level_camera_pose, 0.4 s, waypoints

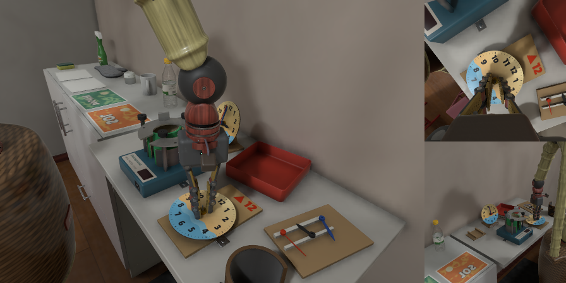R -12 402 432, 1 100 0, 98 -1 19, 15. Camera 452, 1 49 87, 100 -2 0
R497601358501600500598499519015

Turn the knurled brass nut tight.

R497601358501600499577499437010
